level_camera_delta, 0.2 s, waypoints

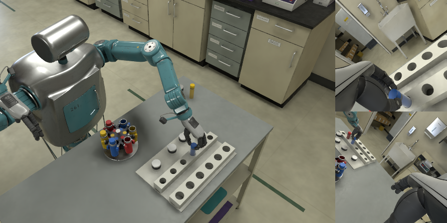R -463 694 625, 0 100 0, 82 0 -57, 96, tips 15 -12 123, 21 106 124, 4 106 125. L 112 914 728, 0 100 0, -83 0 56, 17, tips 15 -31 123, 21 -63 125, 4 -63 125. Base. Camera 1016, 0 70 71, 100 -1 0

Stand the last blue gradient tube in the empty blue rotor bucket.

R500500500t500500500i500500500 L500496500500500500485t502476491i499517494m501507498 B500500500
